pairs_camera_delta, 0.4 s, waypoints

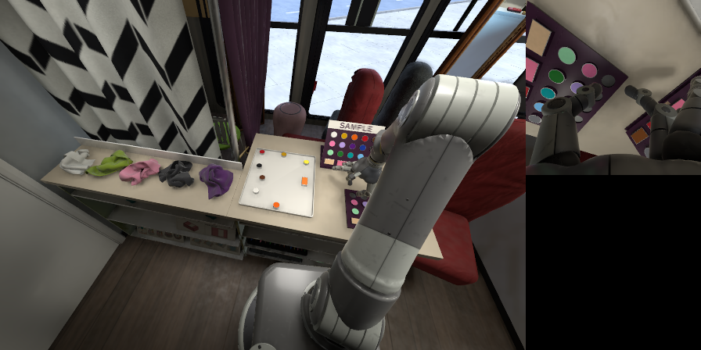R 419 56 856, -2 59 81, -39 -75 54, 39, tips 0 -32 176, 30 124 157, 0 31 178, -30 125 157. Base. Camera 771, 0 -62 -78

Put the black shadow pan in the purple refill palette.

position x=-139 y=-43 z=+35 rotation rx=-0.2 ry=+3.8 rz=+5.2 grip=+1 thumb thumb_x=+0 thumb_y=+0 thumb_z=+0 index index_x=+0 index_y=+0 index_z=+1 middle middle_x=+0 middle_y=+0 middle_z=+0 ring ring_x=+0 ring_y=+0 ring_z=+1 | base forward=+0 left=+0 turn_left=+0.0
